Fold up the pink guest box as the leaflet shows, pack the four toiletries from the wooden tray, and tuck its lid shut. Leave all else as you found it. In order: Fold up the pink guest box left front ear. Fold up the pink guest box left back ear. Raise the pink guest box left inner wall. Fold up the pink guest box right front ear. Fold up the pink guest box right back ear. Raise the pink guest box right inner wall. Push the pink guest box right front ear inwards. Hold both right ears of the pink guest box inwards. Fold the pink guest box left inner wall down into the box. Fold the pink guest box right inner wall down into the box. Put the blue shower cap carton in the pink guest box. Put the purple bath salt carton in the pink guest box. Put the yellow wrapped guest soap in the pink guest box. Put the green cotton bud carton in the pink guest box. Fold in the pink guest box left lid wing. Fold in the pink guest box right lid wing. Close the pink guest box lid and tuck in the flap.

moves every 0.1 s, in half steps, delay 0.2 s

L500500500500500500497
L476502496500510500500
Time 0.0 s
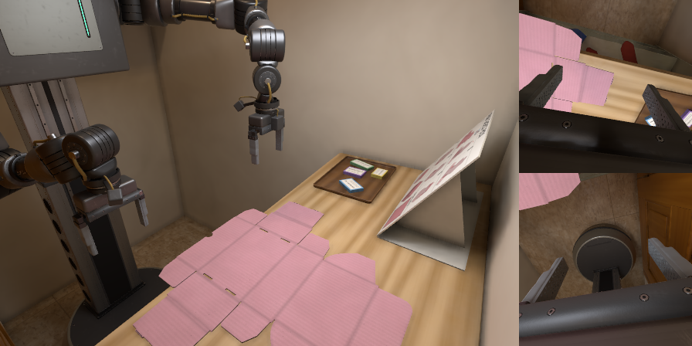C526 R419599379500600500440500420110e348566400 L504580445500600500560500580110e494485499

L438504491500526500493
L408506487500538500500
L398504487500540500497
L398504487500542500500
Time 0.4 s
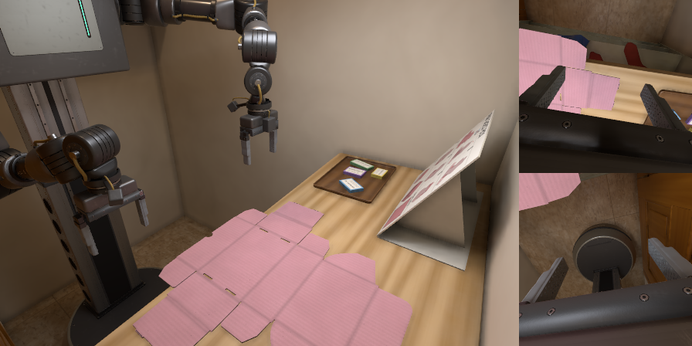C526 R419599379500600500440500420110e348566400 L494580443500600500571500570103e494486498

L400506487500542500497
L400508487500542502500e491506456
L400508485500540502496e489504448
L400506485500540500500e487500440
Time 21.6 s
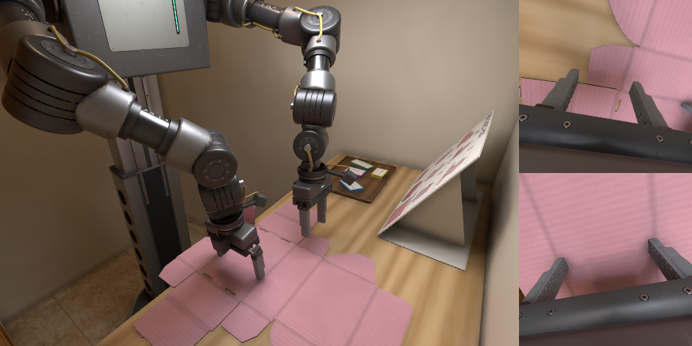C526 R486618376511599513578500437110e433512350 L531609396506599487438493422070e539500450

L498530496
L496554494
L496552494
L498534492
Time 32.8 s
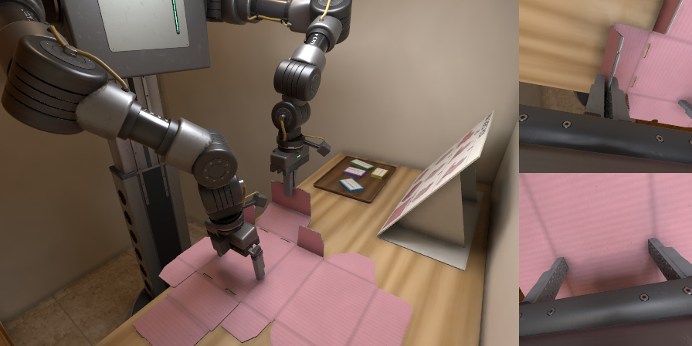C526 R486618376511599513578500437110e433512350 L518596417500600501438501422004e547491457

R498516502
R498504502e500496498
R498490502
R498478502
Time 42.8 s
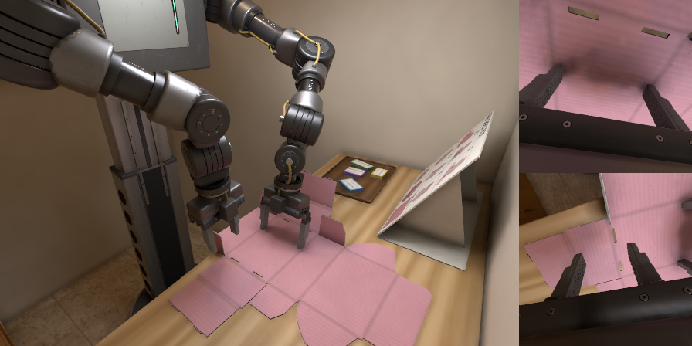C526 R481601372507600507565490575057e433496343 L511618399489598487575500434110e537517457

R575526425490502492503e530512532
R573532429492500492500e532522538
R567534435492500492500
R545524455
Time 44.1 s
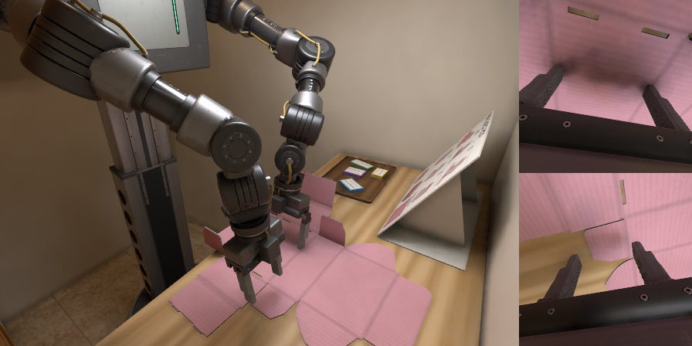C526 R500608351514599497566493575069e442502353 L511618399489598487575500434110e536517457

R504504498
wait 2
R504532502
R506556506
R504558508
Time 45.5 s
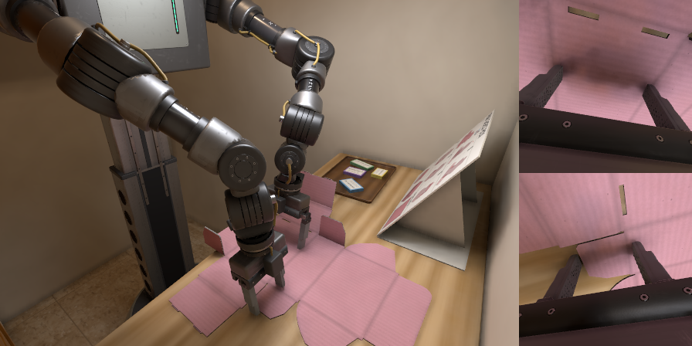C526 R502618353513599496566494575070e445510362 L511618399489599487575500434110e536517457

R508492504
R508486504
R510482506
R510480508
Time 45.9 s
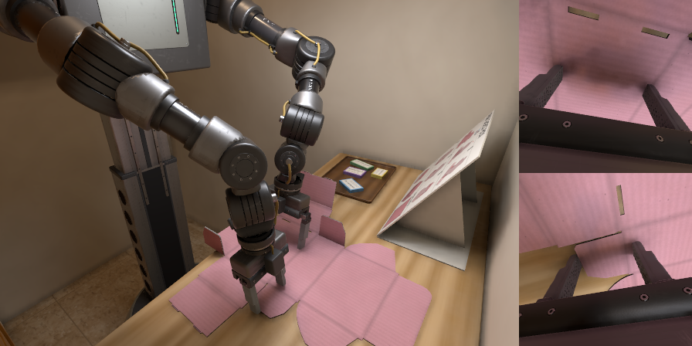C526 R502617354513599496566494575070e445509360 L511618399489599487575500434110e536517457

R512478510
R516476512
R518474516502500500497
R522476520
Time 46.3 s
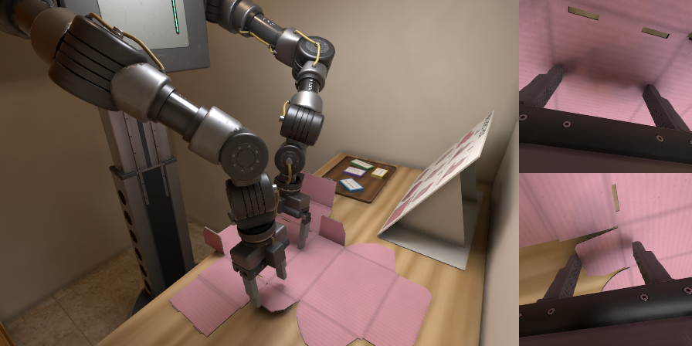C526 R503612355513599496566494575070e445505358 L511618399489599487575500434110e536517457

R522480522502500498486
R524484524504500496500
R528490530508498494485
R530498532514498492500
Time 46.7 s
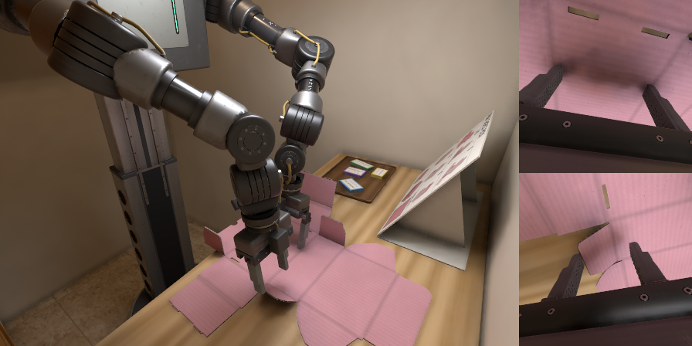C526 R504606357513599495566495575058e447501358 L511618399489599487576500434110e536517457

R534510536518498486485
R532520532520500484500
R526530524520500484495
R520538518520500486500
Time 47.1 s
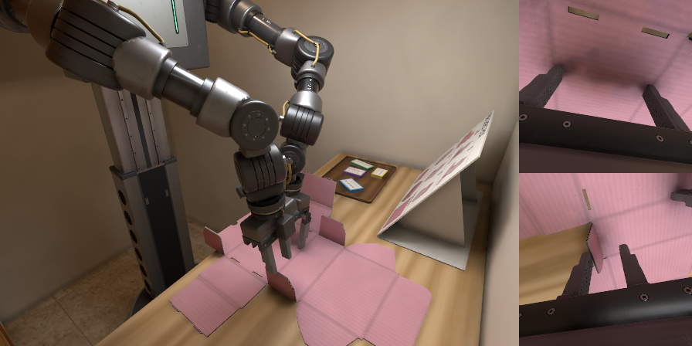C526 R510603363519598502565486575030e446501357 L511618399489598487576500434110e536517457

R518542516518500486500
R522532520518500484500
R520530518516500486500
R516532512512500490500 L500526502
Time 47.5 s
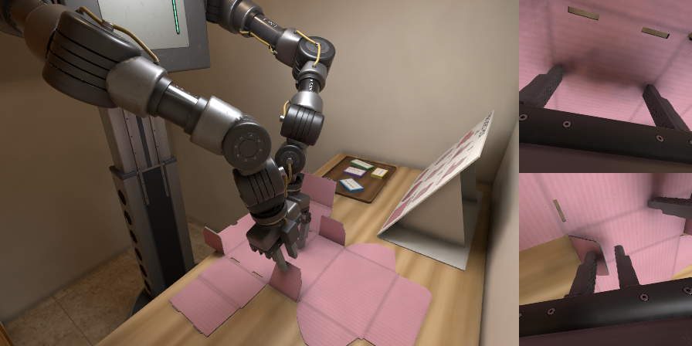C526 R514609368530594515562469572025e443508357 L511618399489598487576500434110e537517457

R514530508508500494500
R510526504 L500526504
R506514500
R492482486494500504500
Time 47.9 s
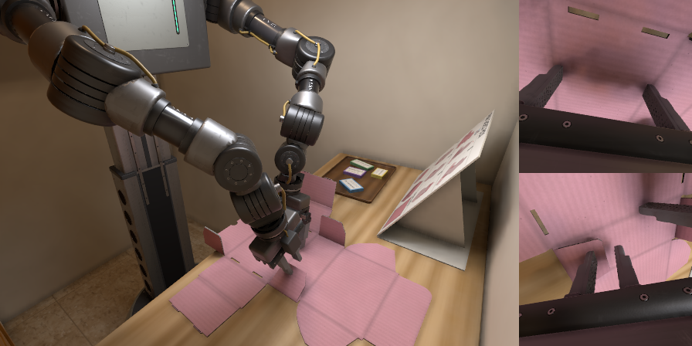C526 R516614370534592521561461569025e442514360 L511618399489598487576500434110e536517457

R478450470486500512504
R463434454482500518500
R449440451482500522520e498424462
R433454451484498524500
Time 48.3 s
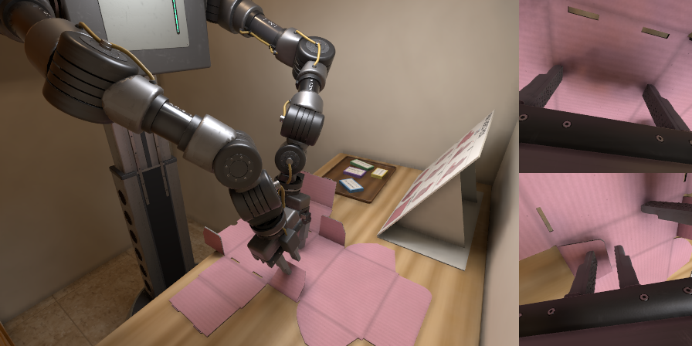C526 R513608367530594515562469572025e441505354 L511618399489598487576500434110e537517457

R419470453486498526539
R405490457490498524500
R399504461496498520530
R396518465498500516500
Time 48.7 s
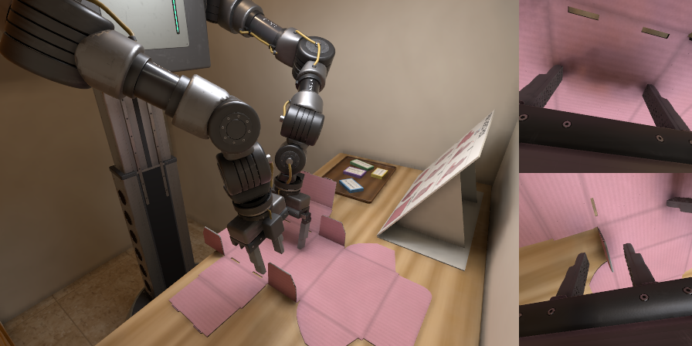C526 R498599358515599505565486575062e437495346 L511618399488598487576500434110e536517457

R400530469500500512517
R406546475500500508500
R418552481500500506500
R450538489
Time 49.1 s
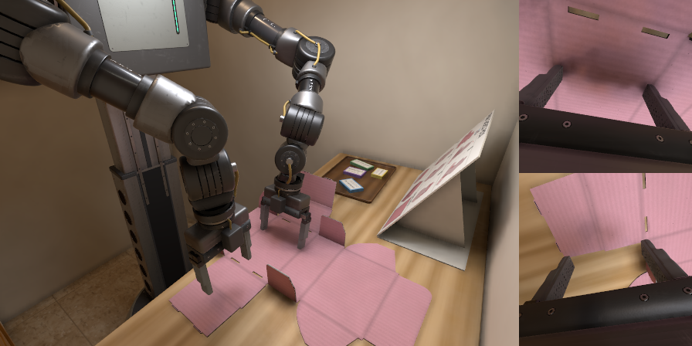C526 R477603352505600504566493575096e426496338 L511618399489598487576500434110e537517457

R482518494
hold
hold
hold
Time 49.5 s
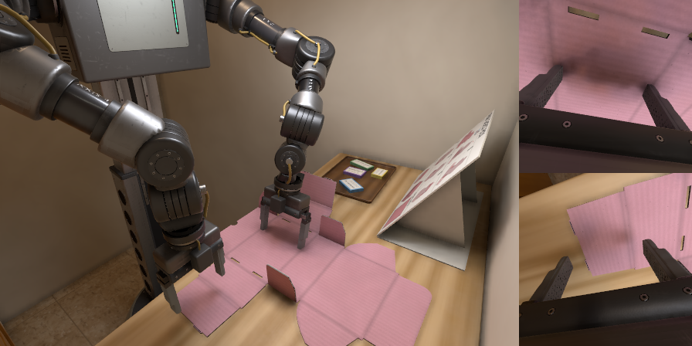C526 R468609350504600504566495575096e422498336 L511618399489598487576500434110e537517457

hold
hold
R504500498e508492502
Re504492500
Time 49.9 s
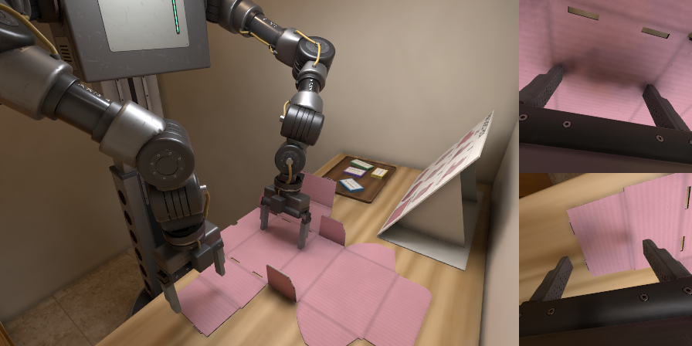C526 R468609351504600504566495575096e422498336 L511618399489598487576500434110e537517457

hold
hold
hold
hold
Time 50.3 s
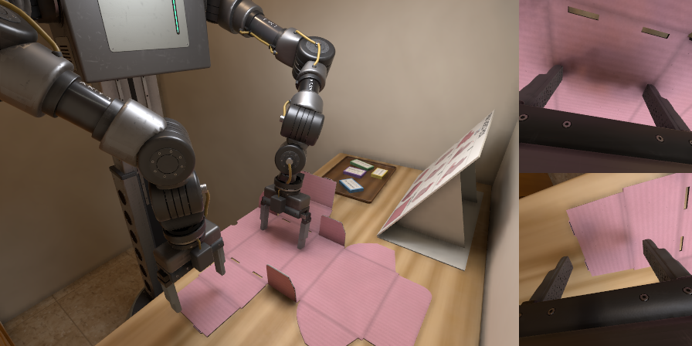C526 R468608351504600504566495575096e422497336 L511618399489598487576500434110e537517457

R504532498
R506558502
R506560504e504552522
R508536502e498538514
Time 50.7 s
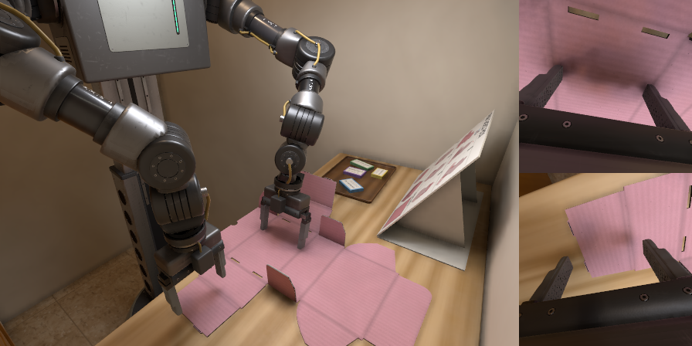C526 R468614351503600504566495575096e423502338 L511618399489598487576500434110e537517457

R508518504e500522508
R508510506
R510506506
R510504506
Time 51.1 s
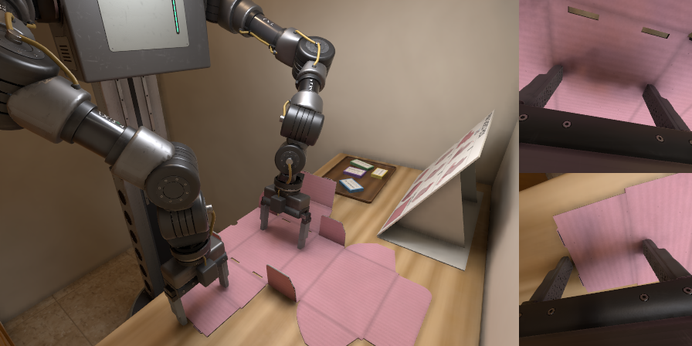C526 R469618352503600503566495575097e424507340 L511618399489598487576500434110e537517457

R510502506
R506500502
R506494502
R506486502
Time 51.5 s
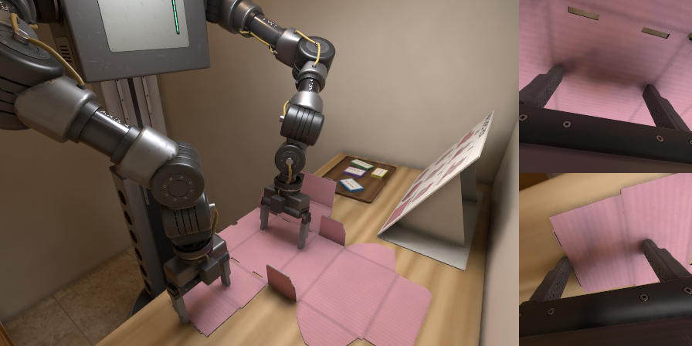C526 R470618352503600503566496575097e424507341 L511618399489598487576500434110e537517457

R508480504
R510476504
R512472508
R514468512
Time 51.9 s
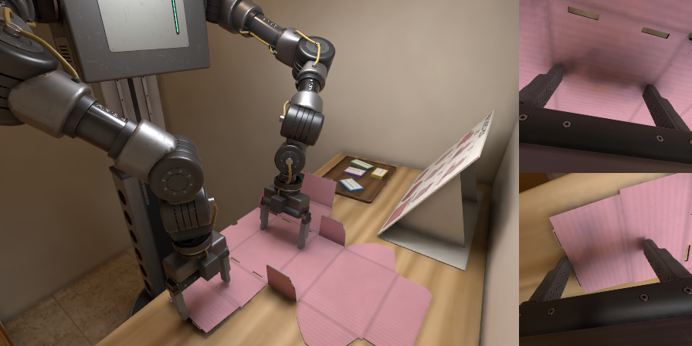C526 R470615353503600503566496575097e424504339 L511618399489598487576500434110e537517457

R518466516
R522466520
R526470524
R528474526
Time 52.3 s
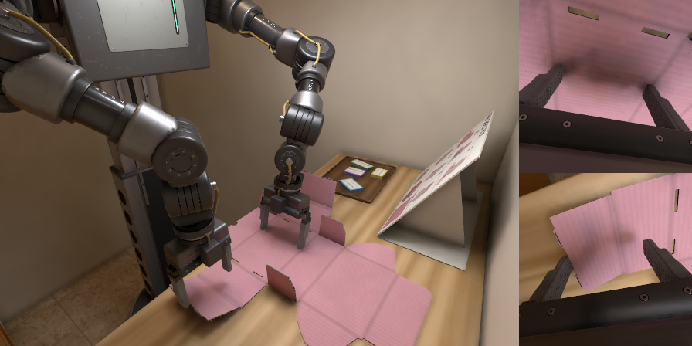C526 R472608355503600503566496575097e425500338 L511618399489599487576500434110e537517457

R528480528
R528488528504498498490
R530498530508498494500
R530504530512500490482
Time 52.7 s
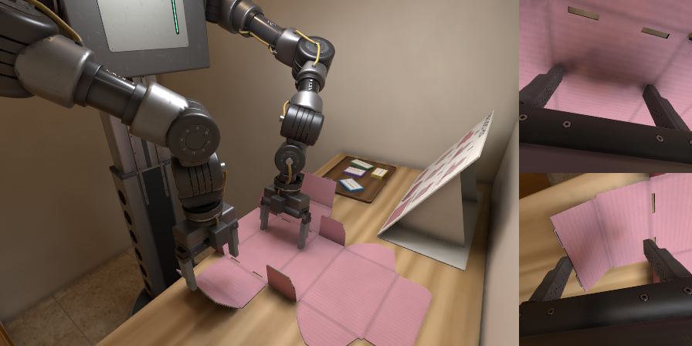C526 R476602359502600502566497575098e428497340 L511618399489598487576500434110e537517457

R530516530516500486500 L500526502
R528530526518498486493
R520548518516498488500
R510564506514498492500
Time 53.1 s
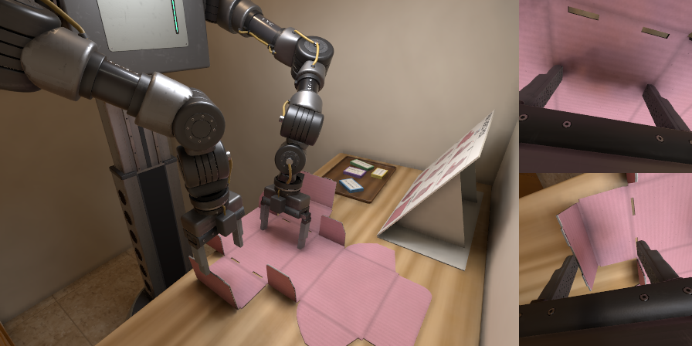C526 R480599364507599507566490575074e428497340 L511618399489598487576500434110e536517457

R506554496510500494500
R502532494504500496496
R500510498502500496500
R504484500
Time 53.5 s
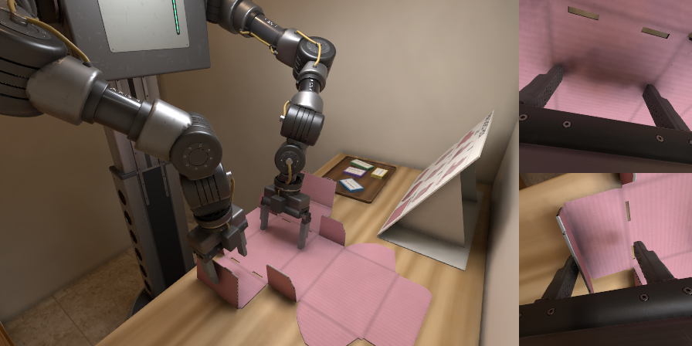C526 R481609365510599512565484574070e427504341 L511618399489598487576500434110e537517457

R510466504504500498500 L500526502
R516458512506500498500 L500526504
R522454518508500494500
R526456524510500492494
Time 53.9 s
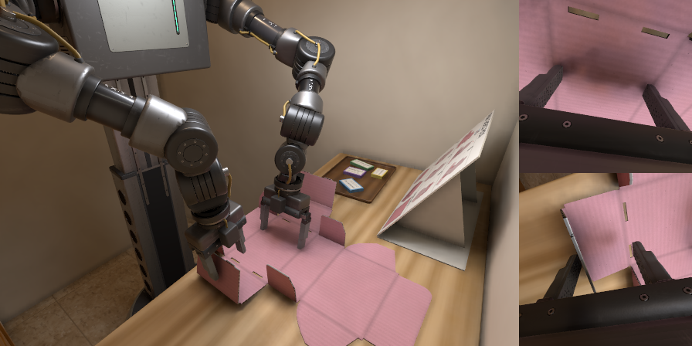C526 R482604366512598514565482574070e426501339 L511618399489598487576500434110e537517457

R530458528512500490500e498480492
R532466532514500490490e496486494
R536472536516500488500e496496496
R541480541518500486500
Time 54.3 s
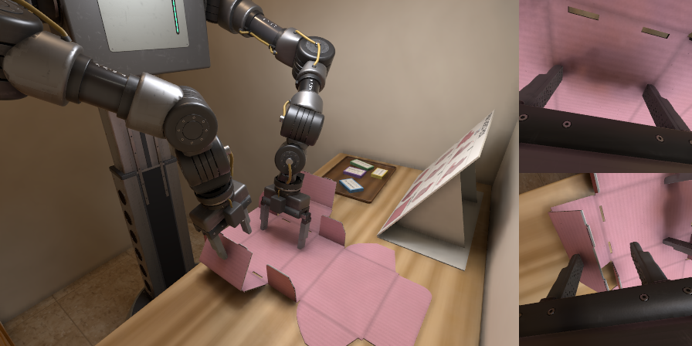C526 R487595371519596521563472572061e425497337 L511618399489598487576500434110e537517457

R545490543518500484500
R541492541518502486500
R516476512506506500500
R492454480490514514504
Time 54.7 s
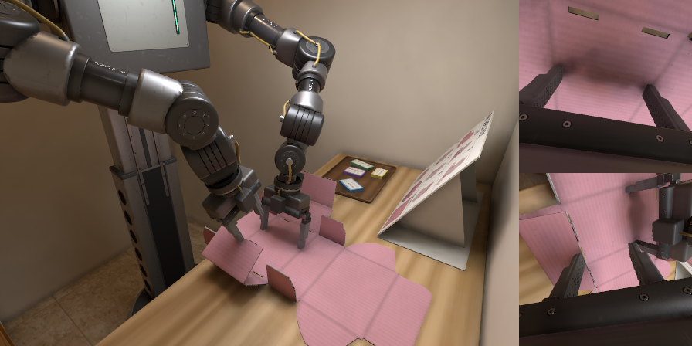C526 R494591380528591532560458568061e424500338 L511618399489598487576500434110e537517457

R478444466482524524500
R474452476484534528514 L500524502
R474468490490544530500 L500516502
R474484502494552528508 L500504502
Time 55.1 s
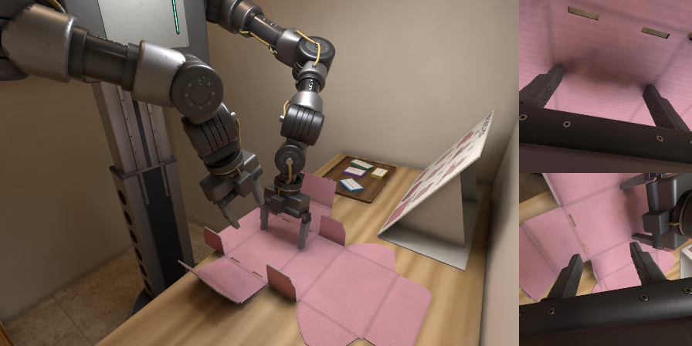C526 R491581377520596521574471560074e427491337 L511618399489598487576500434110e537517457

R470500512496560524500e520496514 L500490502
R464508520498564522509 L498478500500502500488
R462514524498564522500 L484476482498500502500
R460518527498564522509 L466484464496500504476e484492474
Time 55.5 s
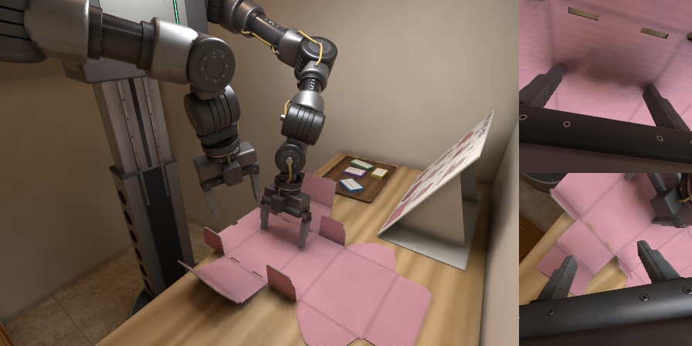C526 R485580379510599513596487526092e430489339 L511616399489598487575500434110e538516458

R462524522498564520500 L457492451494500504500
R464534522498564518504e512524516 L461496451494500504500
R468546520496566516500e512530518 L476500468
R470556520494566516504e514534522
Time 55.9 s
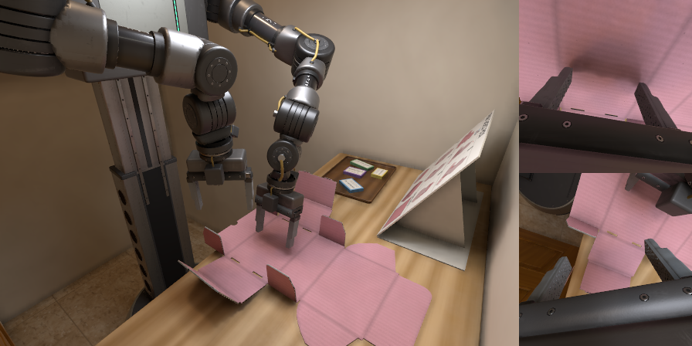C526 R477584384501600509598501481105e433494342 L504614391486598484575500434086e533515452

R470566522494566516500e510546524 L500500502
R472566520492560514500
R482546512494540508500
hold
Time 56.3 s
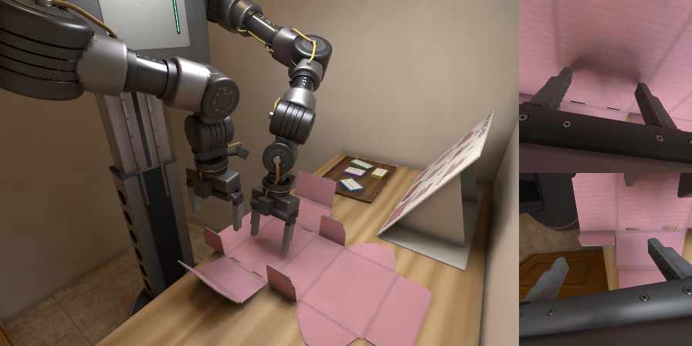C526 R471597388494600507580509440109e435503347 L503613390485597483575500434086e533515451

hold
hold
hold
hold
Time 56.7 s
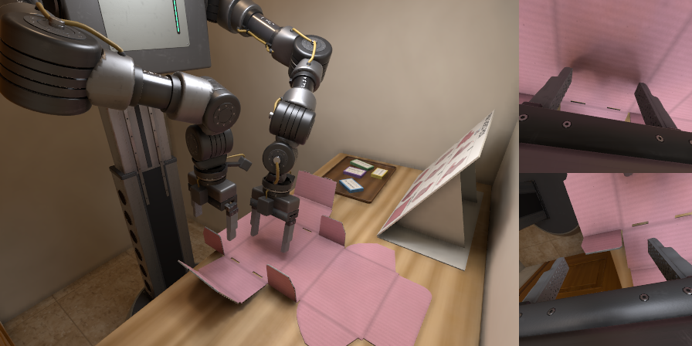C526 R470599388493600506575509434109e435505348 L503614390485598483575500434086e533515451

hold
R496500502
R496498502 L500502500
hold
